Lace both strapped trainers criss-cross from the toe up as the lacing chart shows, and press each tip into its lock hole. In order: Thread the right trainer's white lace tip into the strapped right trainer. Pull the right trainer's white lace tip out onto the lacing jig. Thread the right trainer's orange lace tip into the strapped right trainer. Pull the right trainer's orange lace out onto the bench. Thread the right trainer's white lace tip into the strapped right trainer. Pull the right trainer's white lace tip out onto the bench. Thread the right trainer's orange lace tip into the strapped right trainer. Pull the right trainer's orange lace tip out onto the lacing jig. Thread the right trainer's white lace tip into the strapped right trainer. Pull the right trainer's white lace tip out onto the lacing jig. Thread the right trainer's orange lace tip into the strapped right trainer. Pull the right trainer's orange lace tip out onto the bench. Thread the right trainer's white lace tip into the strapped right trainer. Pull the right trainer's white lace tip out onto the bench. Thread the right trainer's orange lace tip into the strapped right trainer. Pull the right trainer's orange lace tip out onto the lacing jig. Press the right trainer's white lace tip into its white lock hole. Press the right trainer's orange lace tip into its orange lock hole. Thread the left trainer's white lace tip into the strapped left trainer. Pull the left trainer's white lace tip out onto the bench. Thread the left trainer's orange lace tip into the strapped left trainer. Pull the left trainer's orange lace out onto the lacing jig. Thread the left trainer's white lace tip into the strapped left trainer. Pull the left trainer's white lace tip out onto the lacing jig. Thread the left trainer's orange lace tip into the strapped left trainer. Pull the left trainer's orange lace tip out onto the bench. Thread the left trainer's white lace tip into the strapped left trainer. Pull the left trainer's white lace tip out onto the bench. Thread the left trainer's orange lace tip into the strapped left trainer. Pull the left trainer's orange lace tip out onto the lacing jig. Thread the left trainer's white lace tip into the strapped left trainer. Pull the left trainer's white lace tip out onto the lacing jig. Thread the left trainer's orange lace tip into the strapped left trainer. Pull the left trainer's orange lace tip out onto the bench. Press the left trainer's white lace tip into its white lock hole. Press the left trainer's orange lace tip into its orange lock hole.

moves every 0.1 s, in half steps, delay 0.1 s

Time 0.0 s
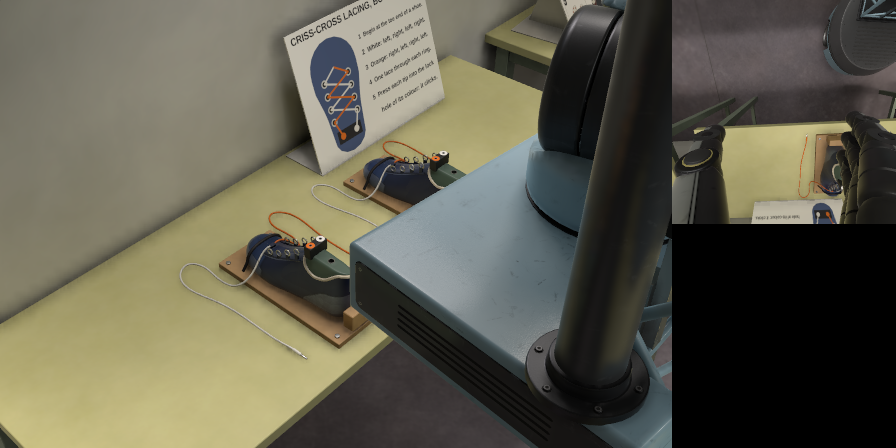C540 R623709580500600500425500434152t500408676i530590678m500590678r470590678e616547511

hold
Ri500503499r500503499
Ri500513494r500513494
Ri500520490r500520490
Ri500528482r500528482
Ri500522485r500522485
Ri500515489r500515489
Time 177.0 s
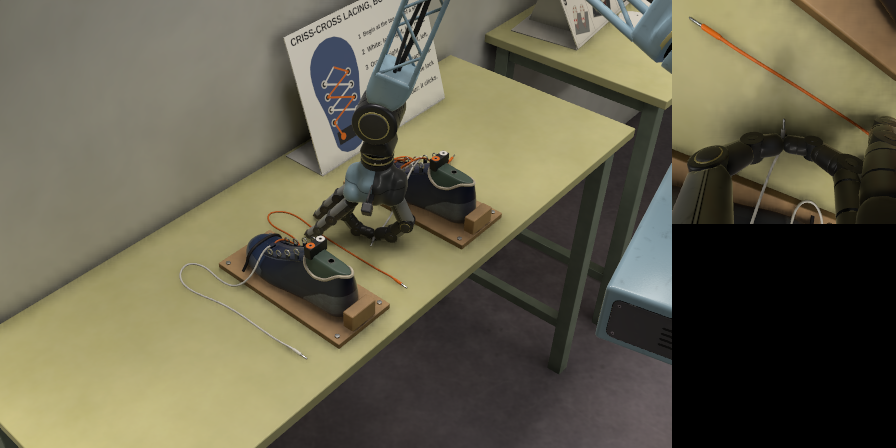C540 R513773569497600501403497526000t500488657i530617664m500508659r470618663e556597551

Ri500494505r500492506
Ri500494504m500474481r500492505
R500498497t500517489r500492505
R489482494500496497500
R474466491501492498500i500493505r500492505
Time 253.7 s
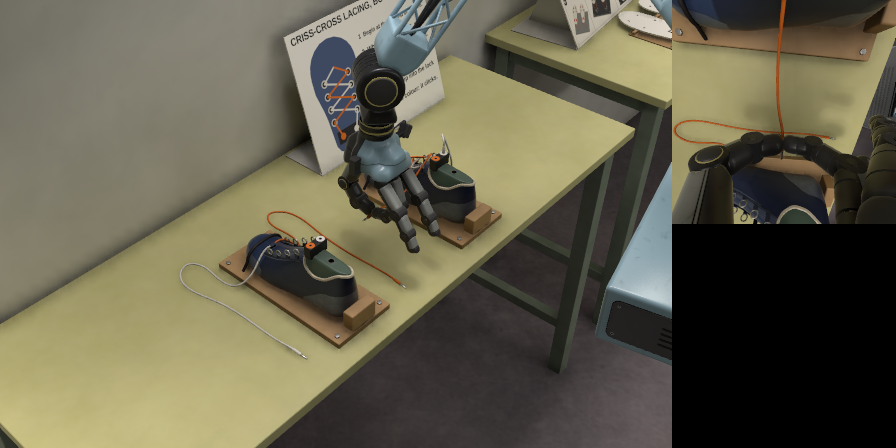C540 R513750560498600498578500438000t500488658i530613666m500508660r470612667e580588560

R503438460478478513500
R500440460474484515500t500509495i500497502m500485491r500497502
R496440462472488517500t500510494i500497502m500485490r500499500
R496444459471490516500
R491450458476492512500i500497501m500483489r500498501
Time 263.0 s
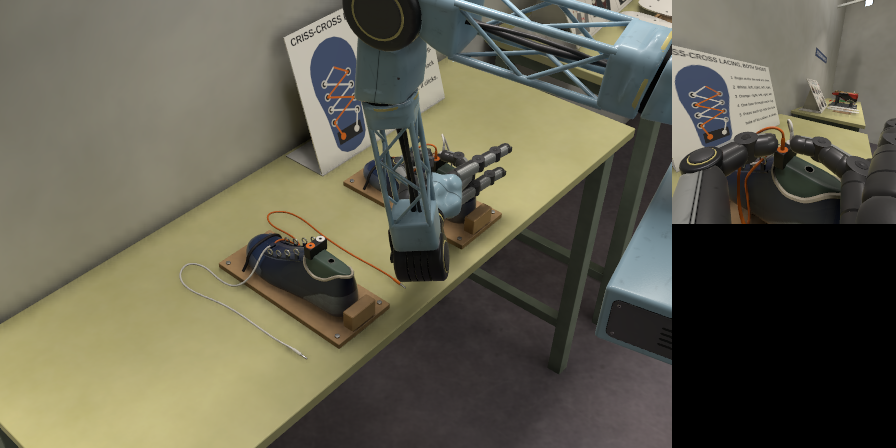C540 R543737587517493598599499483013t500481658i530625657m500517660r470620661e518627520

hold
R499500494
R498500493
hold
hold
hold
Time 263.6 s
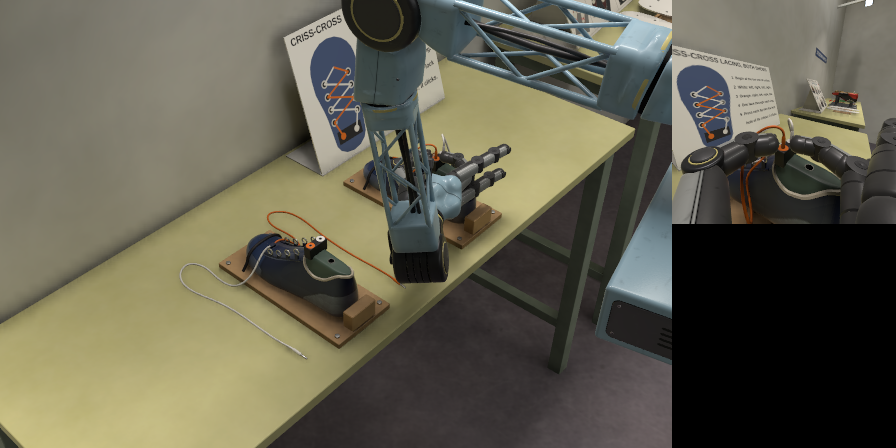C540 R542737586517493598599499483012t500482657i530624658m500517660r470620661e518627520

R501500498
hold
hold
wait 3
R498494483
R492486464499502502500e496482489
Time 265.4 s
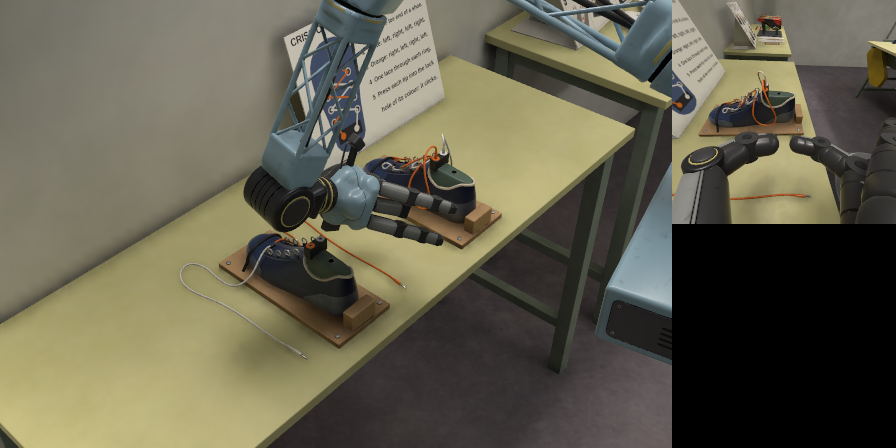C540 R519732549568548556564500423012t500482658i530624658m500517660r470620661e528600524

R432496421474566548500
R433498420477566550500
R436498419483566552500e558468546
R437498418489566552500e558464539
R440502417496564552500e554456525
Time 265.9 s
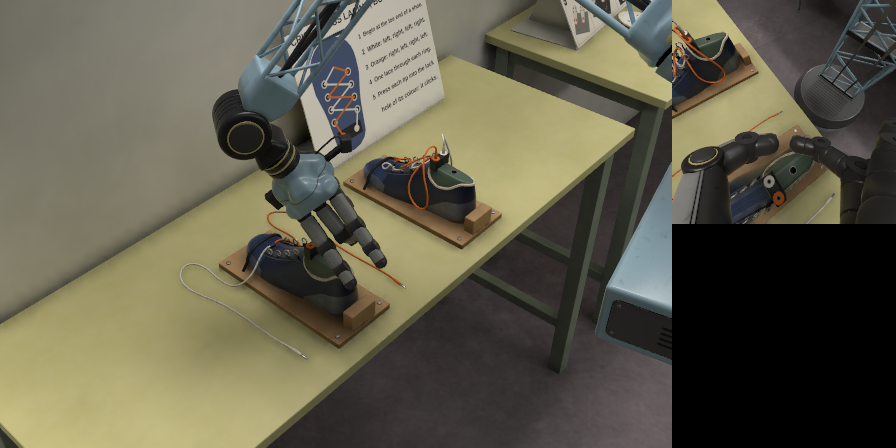C540 R501732527556582507512501401012t500482658i530624658m500517660r470620661e540593535

R441506418502564551500
R446520425504560548500
R452536431508554543500
R460560443509548534500
R467578450510542527500
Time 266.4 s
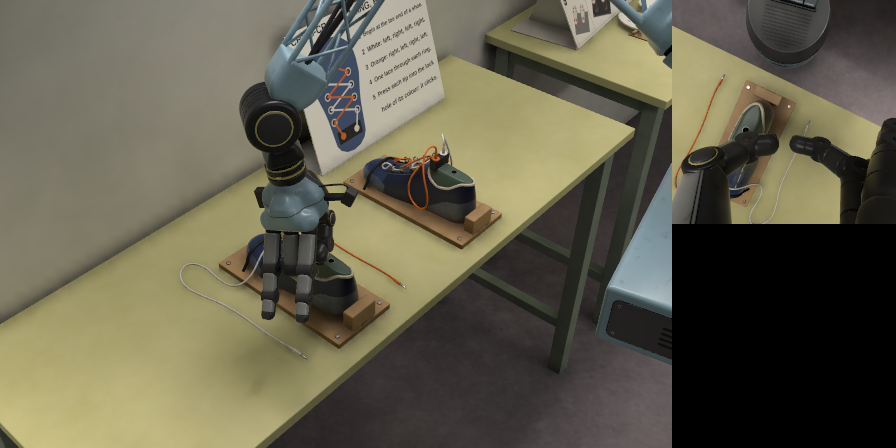C540 R487738507518598492461500408012t500482658i530624658m500517660r470620661e546582534

R474590461509534522500
R480592467510530517500e429528434
R485588474509524514500e430532430
R487574480508518513500
R493544490504510508500
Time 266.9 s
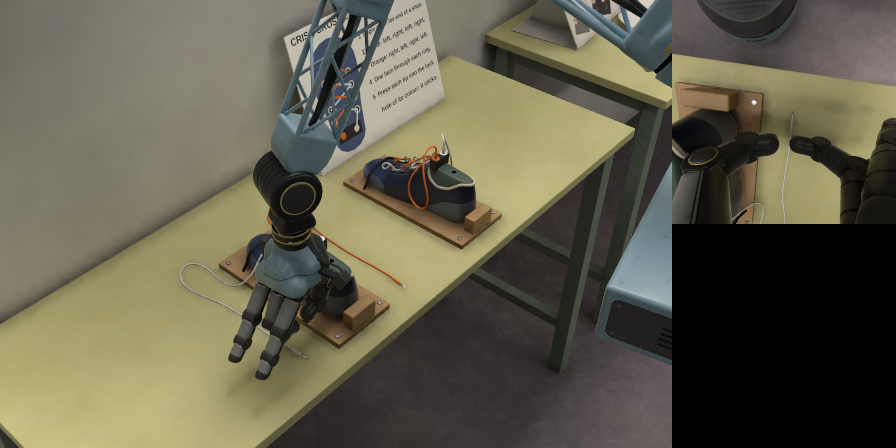C540 R480761498501600497437499422012t500482658i530624658m500517660r470620661e531588519

R497516498
R500502503
hold
R498502499
R494518498
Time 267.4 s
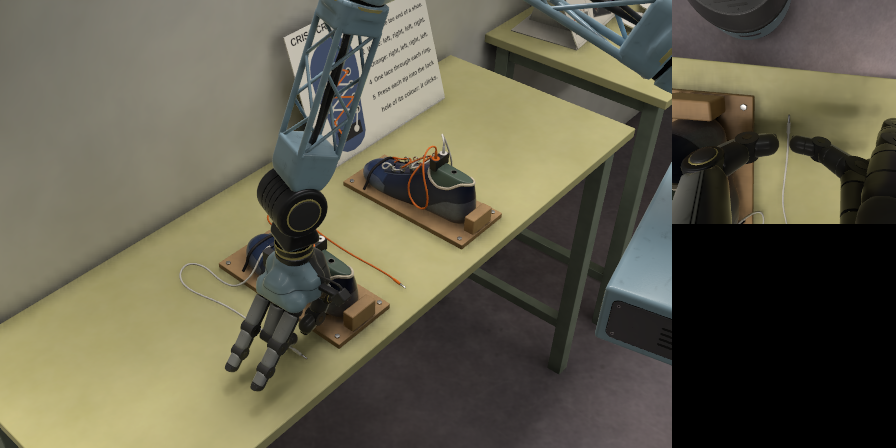C540 R480764497499600498435498424012t500482658i530624658m500517660r470620661e526590514

R490532497
R488536496
R490528497502498501500
R497522498
R500518500
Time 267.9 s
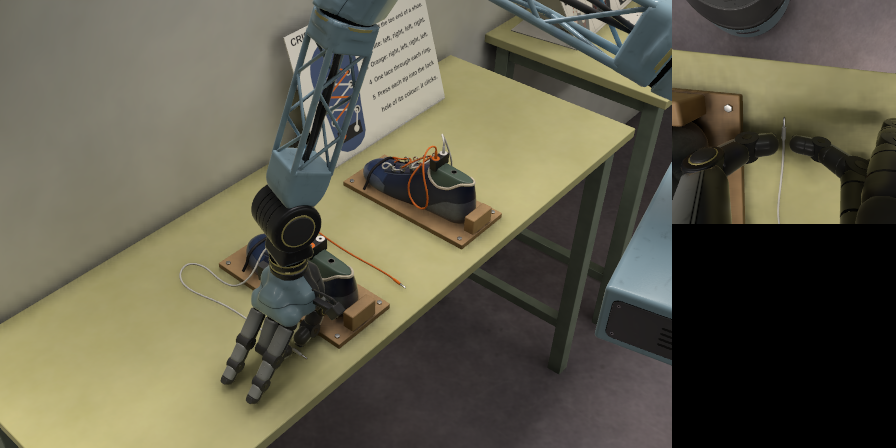C540 R477772496499600499436498423012t500482658i530624658m500517660r470620661e522596512

hold
R500506503t500499501
hold
Rt500498502
Rt500500502m500499501
Rt500503501m500496500
Rm500496501
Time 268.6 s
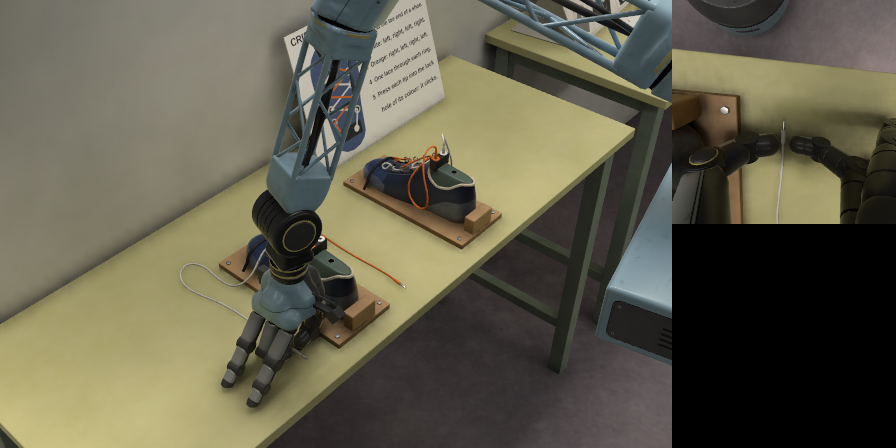C540 R477773496498600499436498423011t500483657i530624658m500516659r470620661e521597511

R500506500t500503501m500496501
Rt500503501m500496501
Rm500496501
Rt500503501m500496501
Rt500503501m500496501
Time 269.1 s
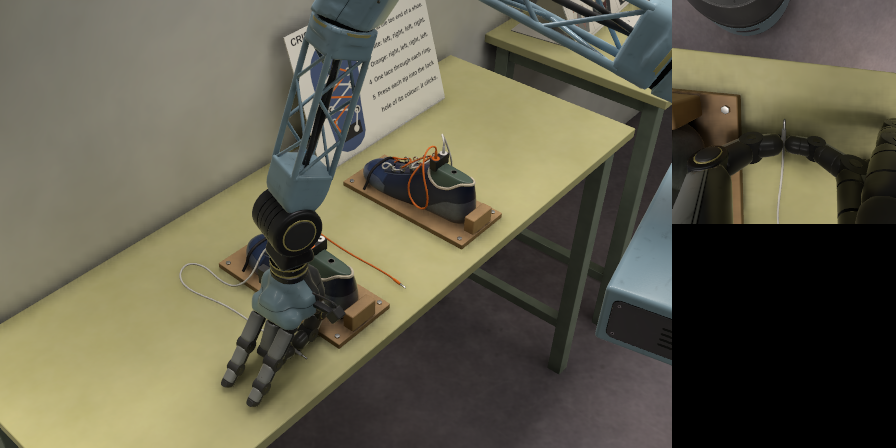C540 R477773496498600499436498423000t500487657i530624658m500510659r470620661e521597511

Rt500499501m500500501
Rt500501499i500499500m500496498r500503497
Rt500502499i500498501m500495497r500502498
Ri500498501m500495498r500501499
Ri500501499
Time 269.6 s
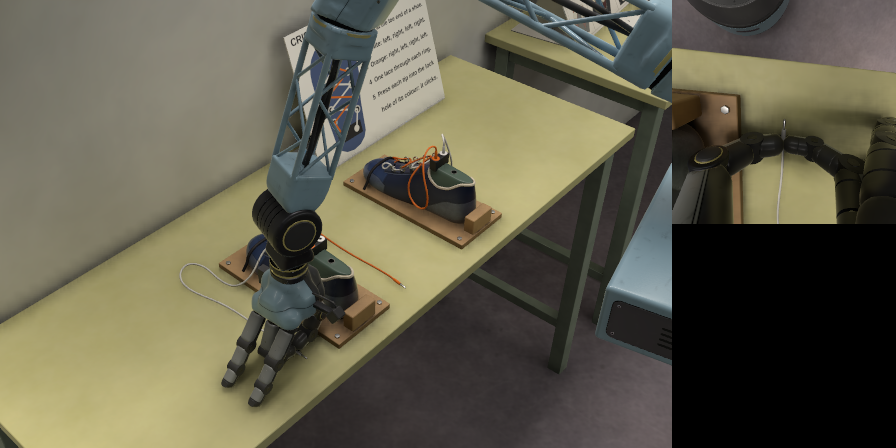C540 R477773496498600499436498423000t500488657i530619662m500509659r470619662e521597511

hold
R500502500501502498500t500503499i500501499m500494497r500501499
R496486505503504500500
R489462512503506500500t500504498m500493496r500500499
R477440520506512499500t500505498i500501499m500492496r500501499
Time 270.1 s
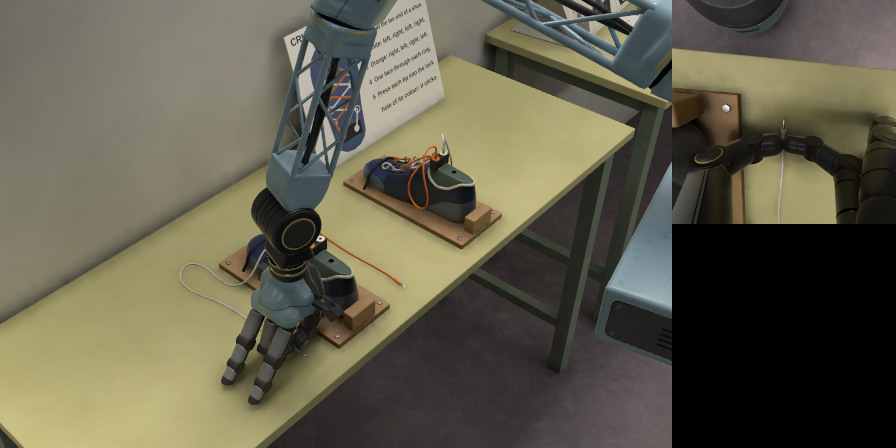C540 R477771497498600500435499424000t500488657i530616664m500508659r470617664e521596511

R470430530508518499500
R460430543511528498500t500506497i500502498m500490495r500503498
R454434555514540498500
R448446569516550495500t500507496i500503498m500488493r500502498e499486484
R444458578518556493500e490506487
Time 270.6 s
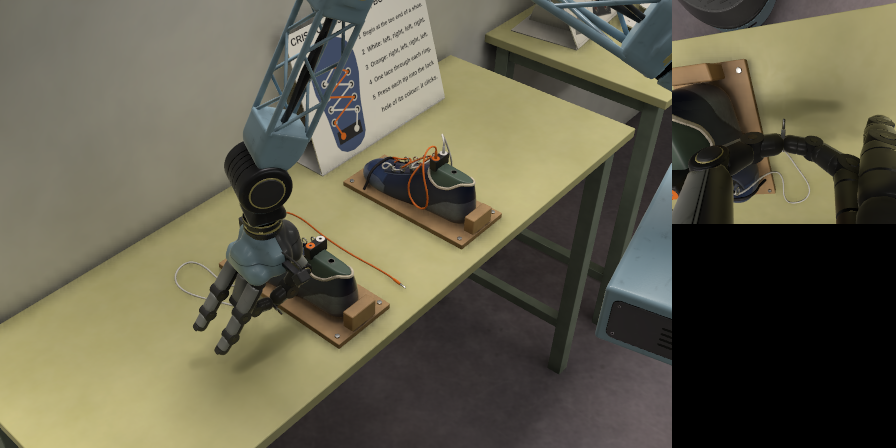C540 R467753508500600509418505443000t500488658i530613667m500508660r470617664e525585508

R445468584516562492500t500508495i500503497m500487492r500499501e481522488
R448470586514562491500m500486491r500495503
R466476589514558491500
R486482589513554490500t500509494i500502498m500485490r500497502
R512490591509546492500t500510494m500484490r500495503
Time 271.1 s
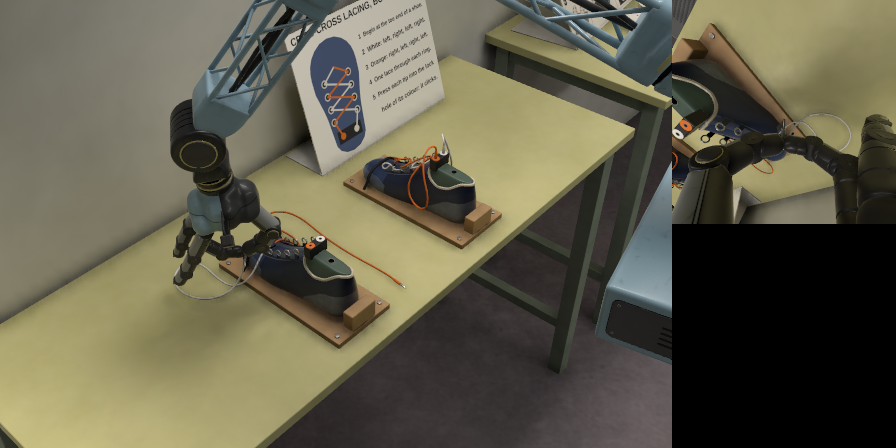C540 R456745531516597518402517495000t500488658i530611668m500508660r470611667e521591506

R533494592508540493500i500504497r500494503
R552500591505534494500t500511494i500504497m500483489r500495503
R562504587505530494500t500511493m500482488r500496502
R567506580505526494500
R563506570504524495500t500512492i500503498m500480487r500497502
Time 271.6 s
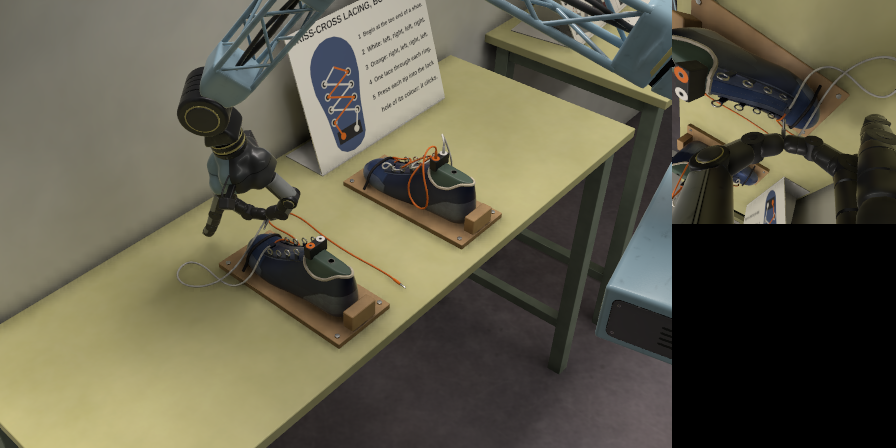C540 R467745554528595515407523529000t500488658i530610669m500508660r470606670e523596514

R546508545501520496500e517508530
R527510518501516496500t500513492i500502498m500479486r500497502e507512518
R501512486502510497500m500478485
R482512464501508498500t500514491r500497502
R479516454t500515491i500495503m500477484r500497501
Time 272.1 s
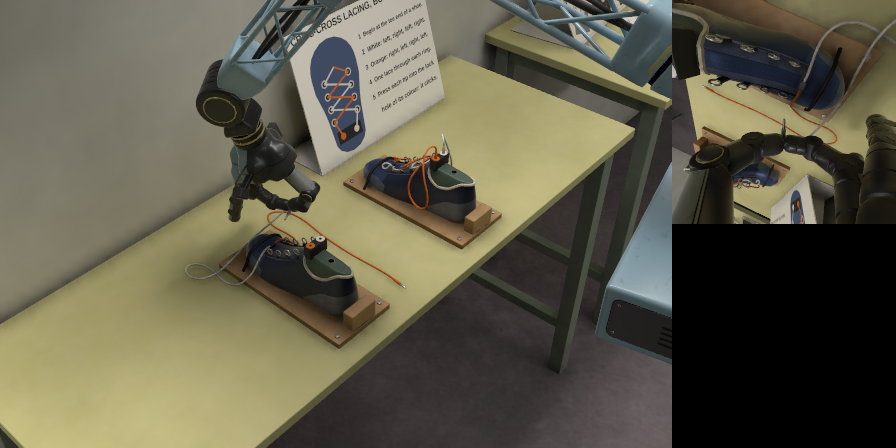C540 R475747559533594512413525543000t500488658i530611668m500508660r470602673e526598519

R483518460501502498500t500515490i500493505m500476483r500497501
R492512474i500492505m500475482
R496504489500500500500t500516489m500474481r500498501
Ri500498501
Rt500517488i500498501m500473480r500498501
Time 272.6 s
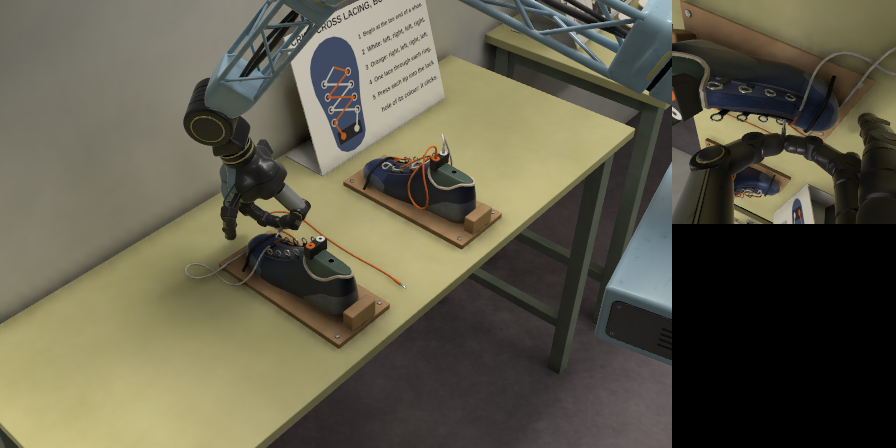C540 R472750552534593512414525544000t500489658i530603673m500508661r470599674e522601515

Ri500497501r500498501
hold
R496502495i500497501r500498501
R489510484i500496502r500498501
R486518479i500495502
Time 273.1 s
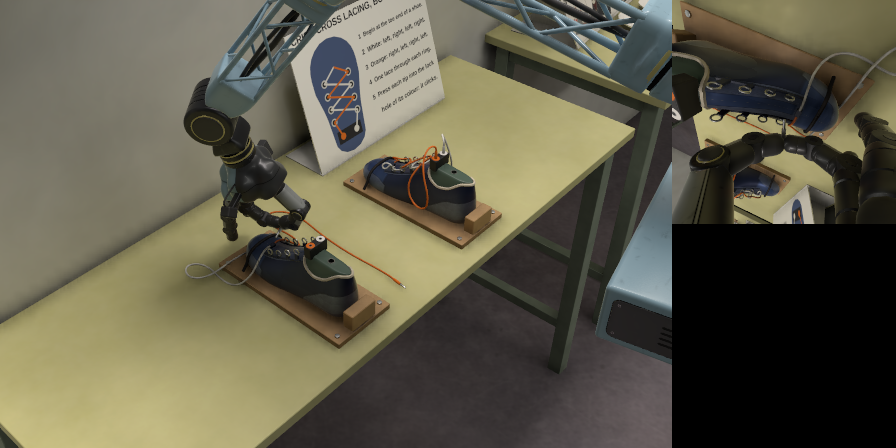C540 R471750552533594512414525544000t500489658i530599674m500508661r470596675e522601515

R490522483
R496516492
hold
R500500500
R500500500
hold
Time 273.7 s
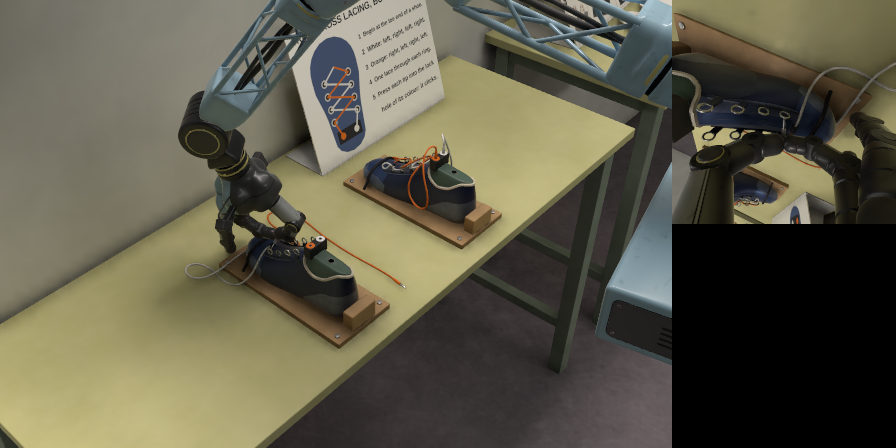C540 R469754549534593512414525544000t500489658i530594676m500508661r470595676e520604513

R500502497
R497502490
R495504486
R492504484
R492504484
R492504484
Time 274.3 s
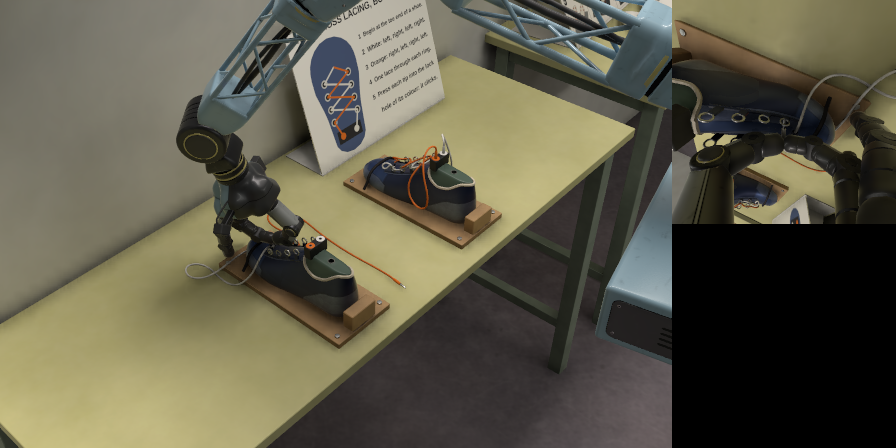C540 R468755546533593512414525544000t500489658i530594676m500508661r470595676e519605512

R495504486
hold
hold
hold
Rt500516489i500502499m500475481r500501499
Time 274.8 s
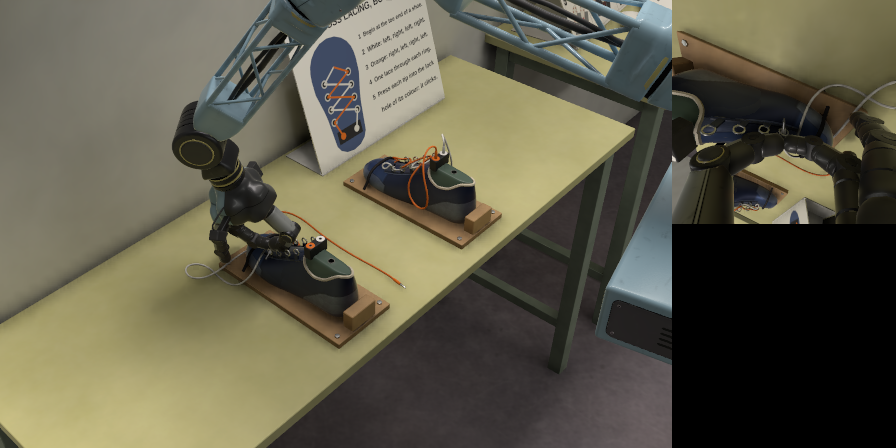C540 R467756544533594512414525544000t500489658i530594676m500508661r470595676e518606511

Rt500508494i500513493m500486490r500512494
Rt500497499i500525485m500501497r500521488
Rt500493500m500508499r500527482
Rt500492501i500516489m500509500r500518487
Rt500493501i500510492r500511491
Rt500497500
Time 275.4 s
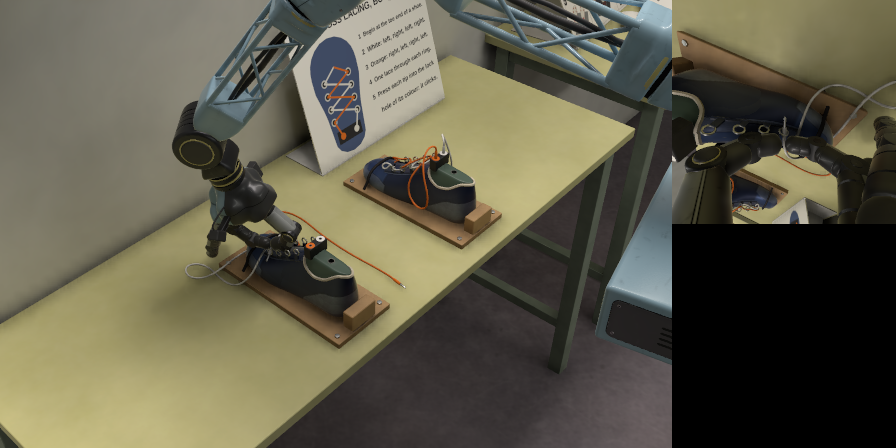C540 R467756544533594512414525544007t500484658i530618662m500514659r470620660e518606511

Rm500501500
hold
hold
R500496500
R498492499
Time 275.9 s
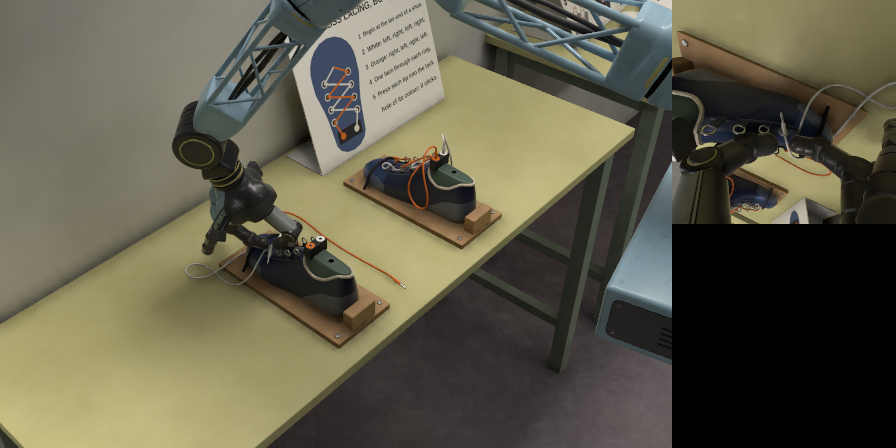C540 R467756544533594512414525544013t500481658i530624657m500517660r470624657e518606511

R494486498500502500500
R492482497500504503500
R490476493502510507500
R489472484506522512500
R489474482508524513500
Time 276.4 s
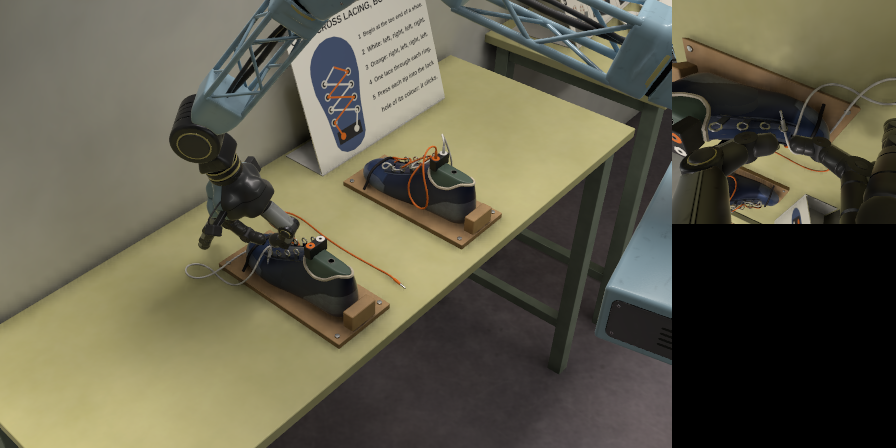C540 R466752543532594511415523547013t500481658i530624657m500517660r470624657e519602510

R494486488504514508500
hold
hold
hold
R498508493514502485500
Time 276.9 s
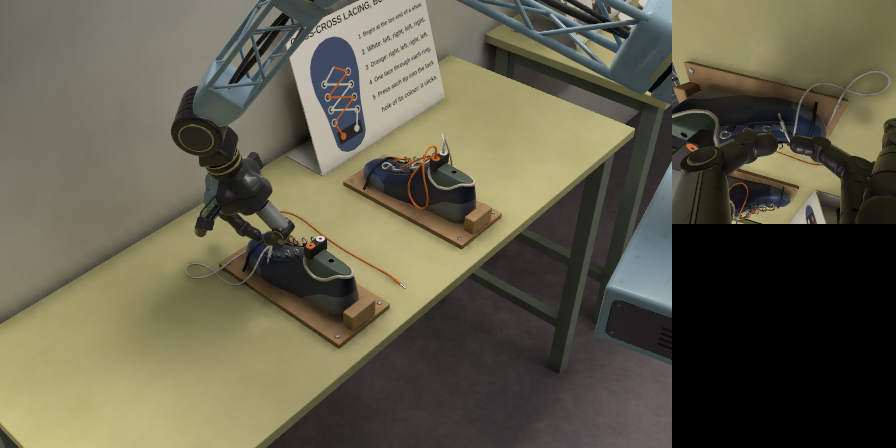C540 R464749541527596511420516557013t500481658i530624657m500517660r470624657e519597508

R496516489529504472500
R490524483538502463500e437588408
R492522487539502464500e442602414
R497522490536502465500
R497520490534502465500
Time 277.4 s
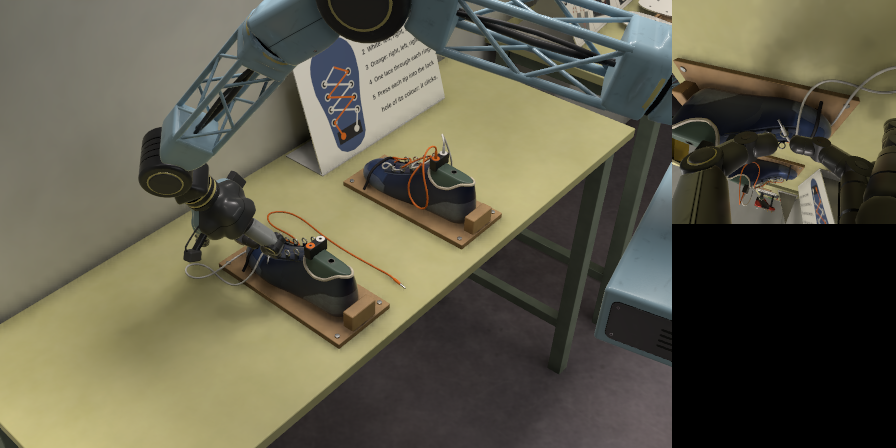C540 R463752539547583530425520564013t500481658i530624657m500517660r470624657e508613492

R500520493525500474500
R507516500516498485500
R511512508
R511512506
R505508504
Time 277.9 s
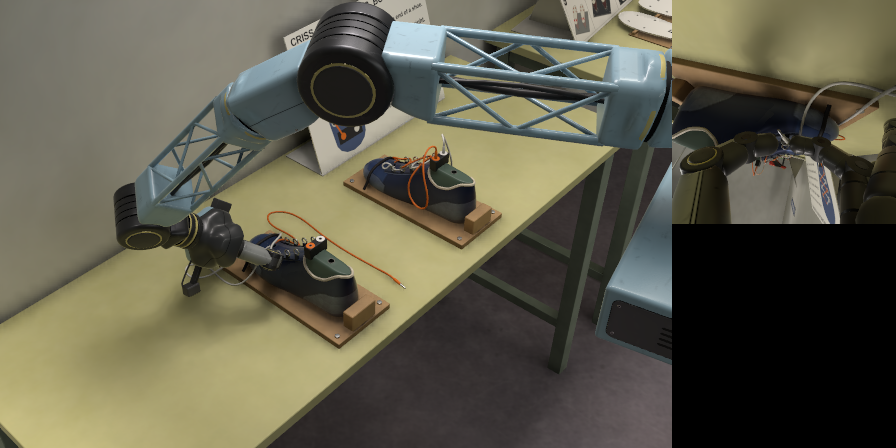C540 R464756539561566543430521568013t500481658i530624657m500517660r470624657e503632482

hold
R502500501
hold
Rt500502500m500499500
Rt500505500m500495500
R502500501
Rt500504500m500495500
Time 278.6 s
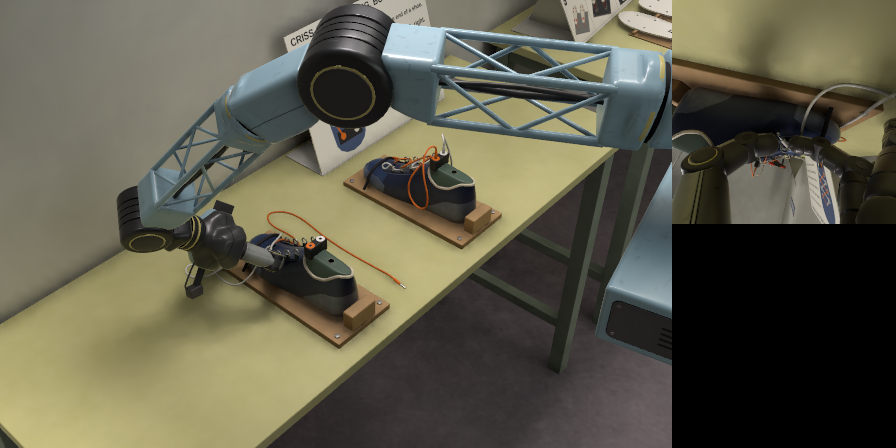C540 R465757539561566543429521568010t500482658i530624657m500516660r470624657e503632482

Rt500504500m500495500
Rm500495500
Rt500504500m500495500
Rt500501499m500496498r500500501
Rt500507495i500495505m500486491r500495504
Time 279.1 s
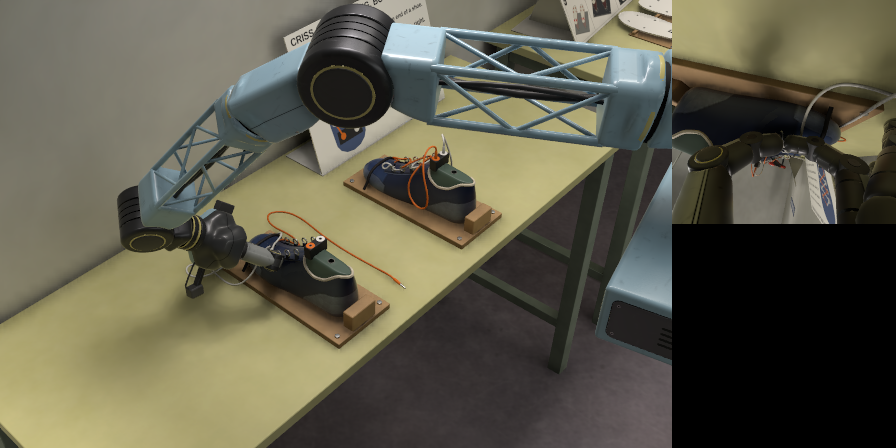C540 R465757539561566543429521568000t500487658i530624657m500510661r470624657e503632482

Rt500512491i500493506m500477483r500493506
Rt500514490i500493506m500474480r500493506
Rt500514491i500492506m500475482r500492506
Rt500516490i500492506m500473480r500492506
Ri500492506r500492506
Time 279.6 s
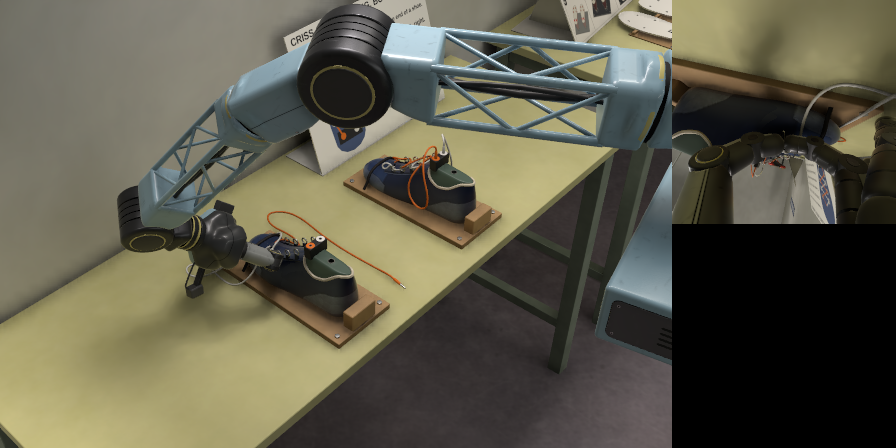C540 R465757539561566543429521568000t500488657i530617663m500510661r470617663e503632482

R501500498i500492505r500492505
R499498494i500492505r500492505
R497498490i500492505r500492505
R493498482i500492505m500472479r500492505
R488498476498500499500i500492505r500492504
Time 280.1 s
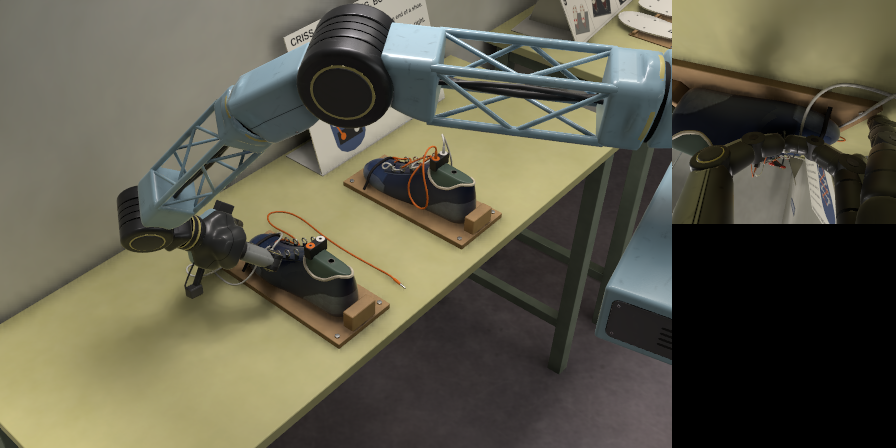C540 R465757539561566544429520568000t500489658i530612667m500510661r470605671e503632482

R481498466492500504500
R476500462485500514500
R472506464475500526500i500492505m500472478r500497501
R468508466470498537500t500517488i500492504m500470478
R468504456470494543500
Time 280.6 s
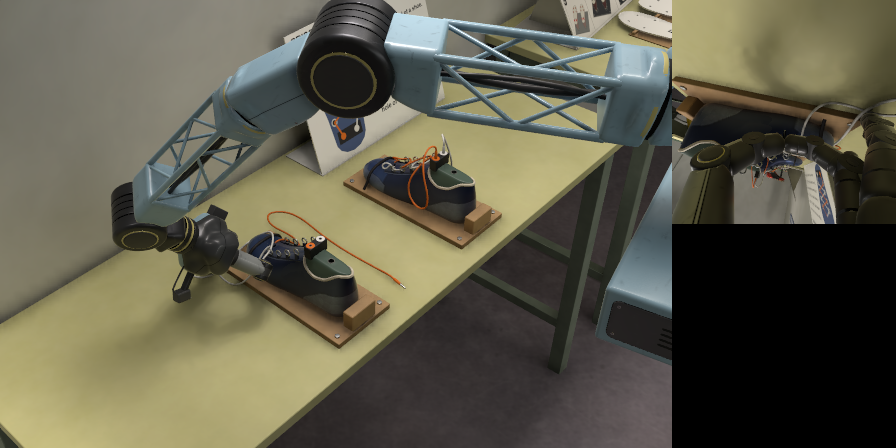C540 R460758531554576537428519567000t500489658i530605672m500510662r470597675e503626482

R469504444474490545500i500494503m500472479
R471508436478488543500i500494503
R474510435480488543500
R476510432482486541500
R478510433482486541500
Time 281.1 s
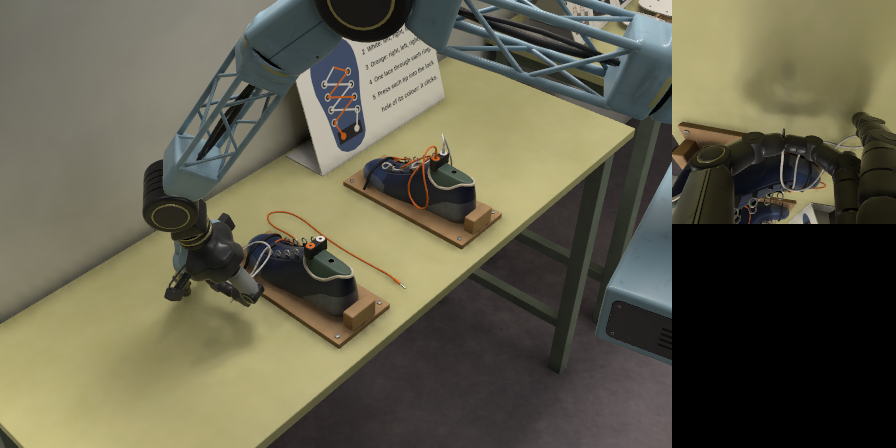C540 R451761517519596522418504557000t500489659i530596676m500508661r470595676e509605487

R479512442482486537500
R484514455483488532500
R497518480488492523500
R508522509492496514500
R515524526
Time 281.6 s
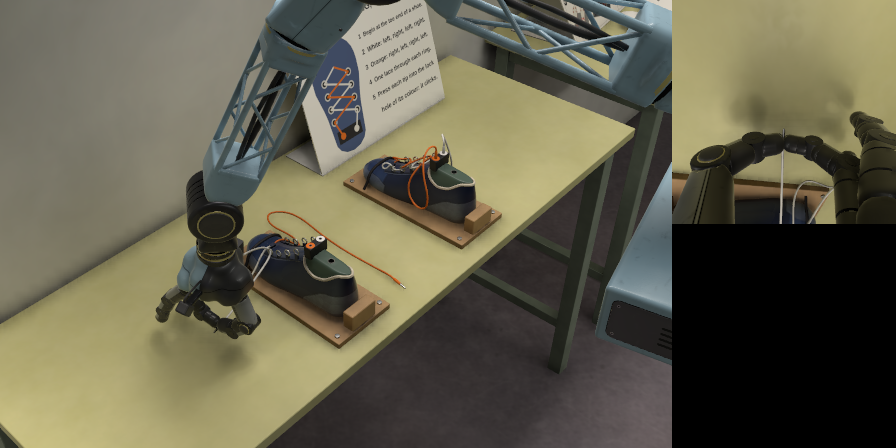C540 R446765504489599509413486548000t500489659i530595677m500508661r470595676e513597490

R516526532
R514526525t500515490i500498500m500476483r500498501
R508524516t500511492i500496501m500481487r500495502
R504514505t500508494m500485491
R502506501i500499500r500498501
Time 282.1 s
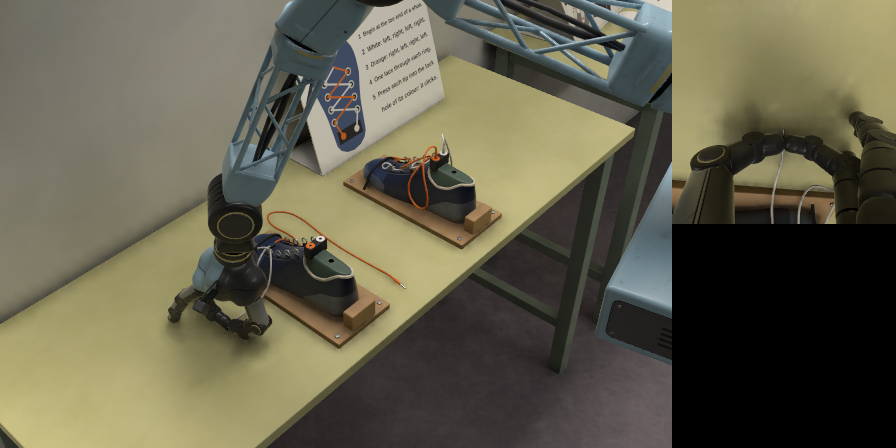C540 R450771509487599507413485547000t500489659i530592677m500508661r470593677e513601497

Rt500510493i500501500m500483489r500501500
Rt500512492i500502500m500480487
Rt500510494m500484490
Rt500503498i500499500m500494497
Rt500499500m500500501r500499500
Rm500501500
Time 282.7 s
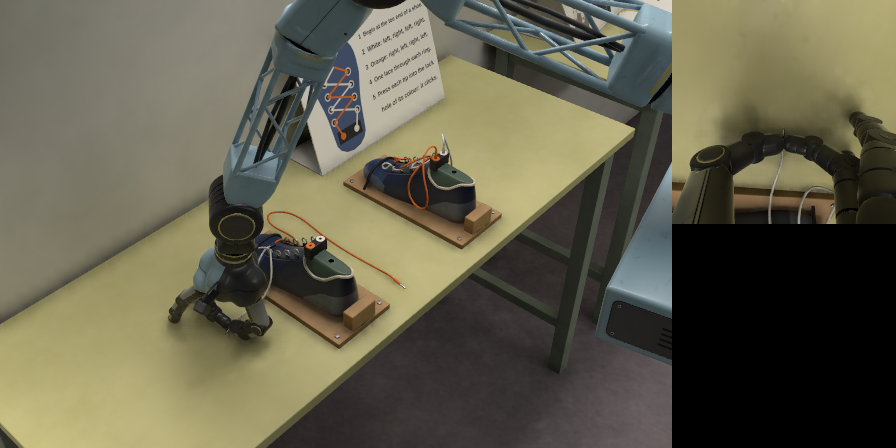C540 R450772510487599507413485547000t500488659i530593677m500508661r470593677e513602497

Rt500498500
Rm500501499
Rt500496500i500504498m500504499r500504498
Rt500492500i500508497m500507499r500507497
Rt500490501i500517492r500516492
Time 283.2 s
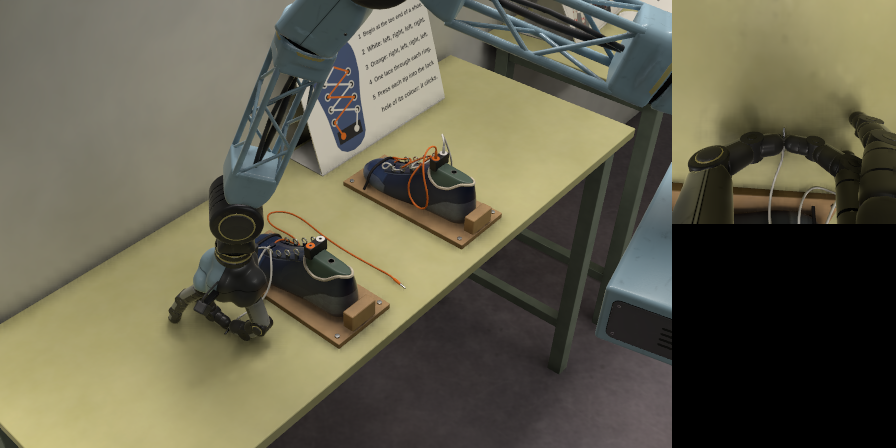C540 R450772510487599507413485547001t500487657i530594676m500511661r470594676e513602497

Rt500490501i500522487r500522487
Rt500492501i500518488r500520487
Rt500493501i500514489r500515489
Rt500495502i500510492r500509492
Rr500506495
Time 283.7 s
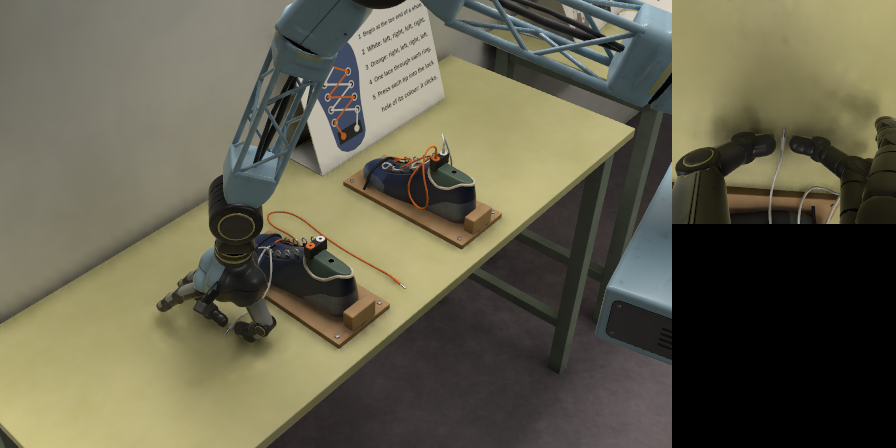C540 R450772510487599507413485547016t500478656i530619661m500517660r470620661e513602497

R503498500t500498503
R506476502500504500500t500499503
R510450503500510500500
R516424505500518500500t500503500e527432498
R525412506500526497500t500505499e534422498
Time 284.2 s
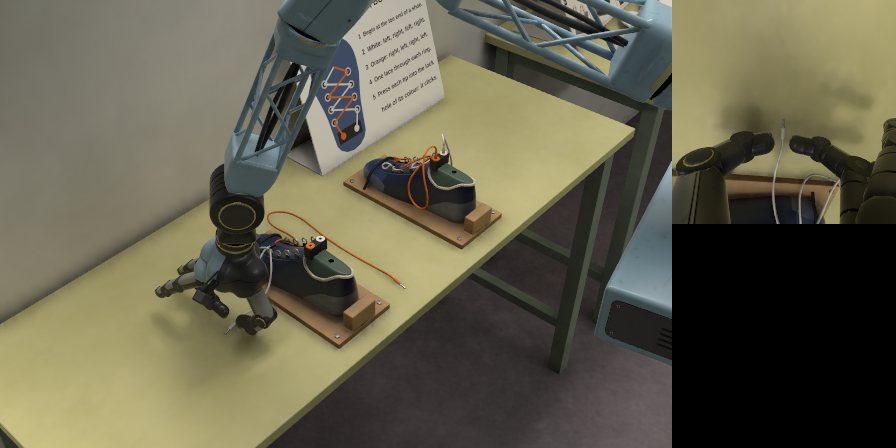C540 R451765510487599508416485552017t500476659i530624657m500517660r470625657e515597496

R530402513498532496500e539416494
R535396514496536495500e543412490
R542402514495540496500
R550414517495542496500
R566438525496548495500
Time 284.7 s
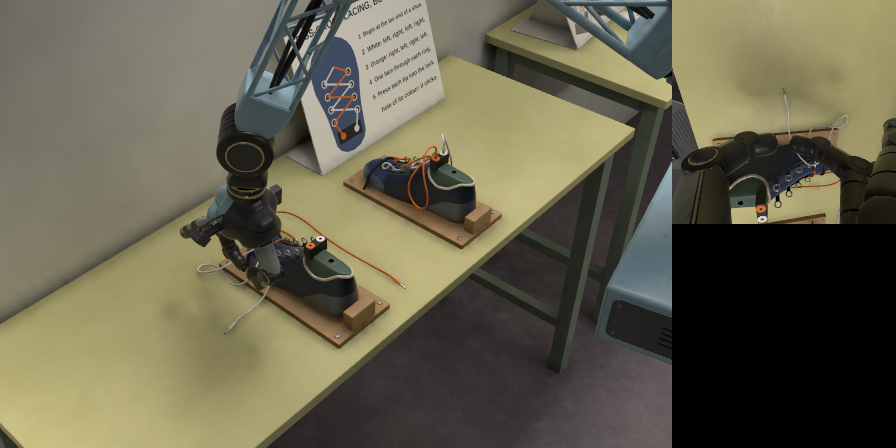C540 R460740513491599509436488576013t500481658i530624657m500517660r470625657e525575494

R580458530496556495500
R593480532495560496500
R601492536495564496500
R607500540495566496500
R607500538497566498500
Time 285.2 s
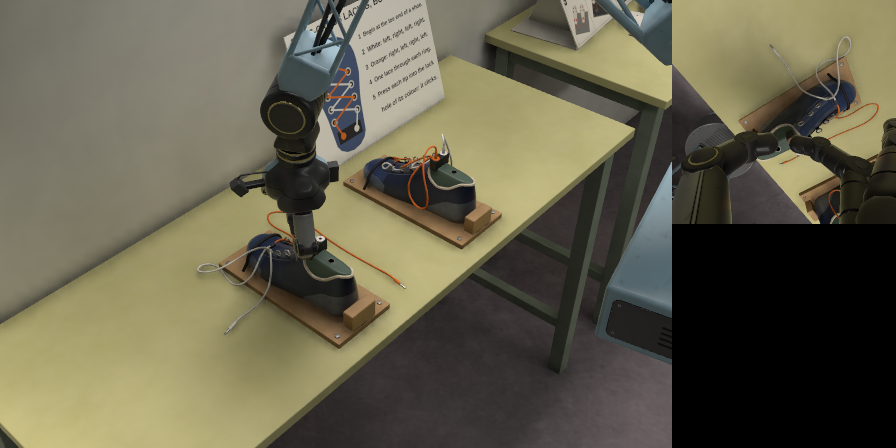C540 R483733521498600508482492598013t500481658i530624657m500517660r470625657e534562493

R607500538496564499500
R605504536496564499500
R596518535496560499500
R586536529496556499500
R572558524497550500500
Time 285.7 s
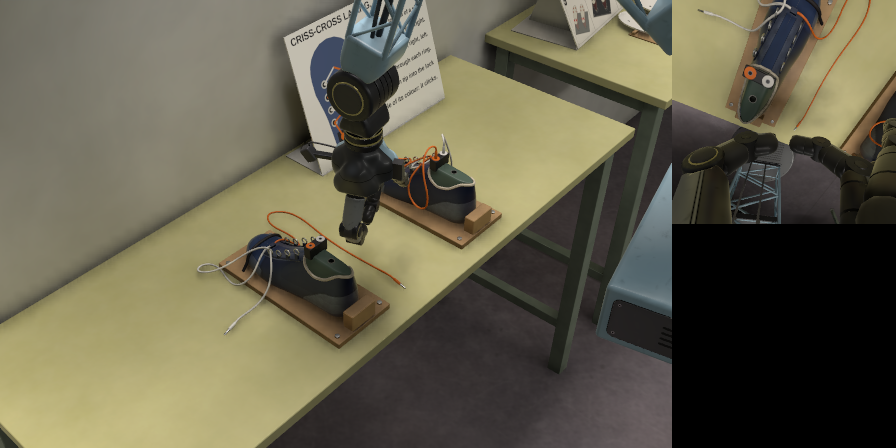C540 R510735530501600504539496592013t500481658i530624657m500517660r470625657e541558499

R559576522499546502500
R548590516500540500500
R539594514500536500500
R532588511499528502500
R526574509499522502500
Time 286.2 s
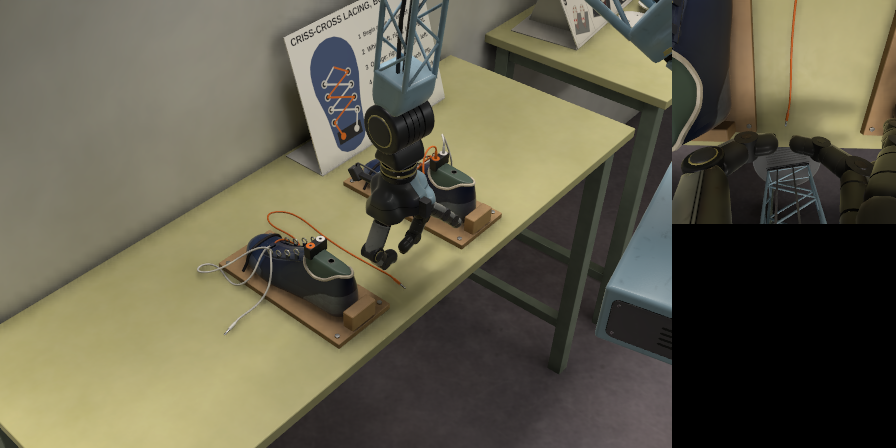C540 R523756535502600501570498571013t500481658i530624657m500517660r470625657e538572514

R515544506
R504516501
hold
hold
hold
